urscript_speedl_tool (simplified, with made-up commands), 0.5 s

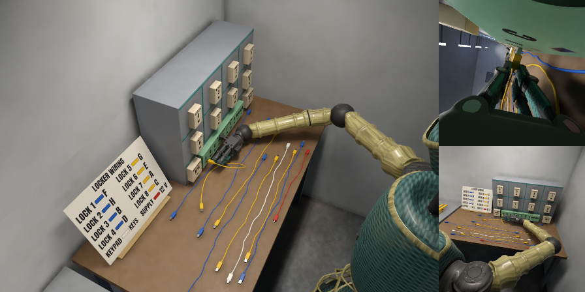R -6 1199 1102, -56 1 -83, 1 100 1, 14. Base. Camera 1265, 0 71 71, 100 0 0

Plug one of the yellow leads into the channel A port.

speedl(in_tool([-0.015, 0.001, -0.004, 0.00, 0.00, 0.00]), a=5)
rq_move(255)
set_base([0.001, 0.000, 0.002])
